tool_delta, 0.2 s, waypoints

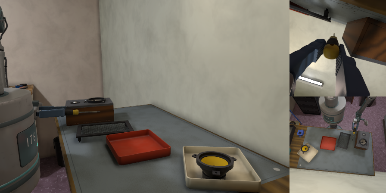R -369 253 992, 95 6 29, -29 1 96, 30. Base. Camera 1140, 0 19 98, 100 2 0

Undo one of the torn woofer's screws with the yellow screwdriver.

R497500501500499500470 B500500500
